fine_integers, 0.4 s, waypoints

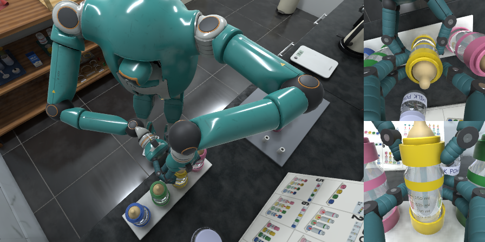R 442 199 880, 57 82 -8, 82 -57 0, 47, tips 0 -31 145, 12 32 147, -12 33 146. L 447 206 936, 1 -1 -100, -62 78 -1, 45, tips 0 32 145, 12 -31 147, -12 -30 147. Base. Camera 624 222 1536, -51 -6 -86, -17 99 3
44235,19931,88048,-17175,-9018,-15863,4668,0,-3146,14516,1152,3206,14659,-1151,3258,14636,44694,20568,93624,-10370,29628,-221,4542,0,3232,14540,1152,-3074,14674,-1151,-2966,14677,0,0,0

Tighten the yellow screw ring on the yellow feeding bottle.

44246,19948,88071,-17175,-9018,-15849,3211,0,116,13232,1152,446,13866,-1152,499,13839,44636,20556,93638,-12843,28633,-214,5247,0,3582,14548,1151,-3433,14683,-1152,-3327,14690,32,-18,3
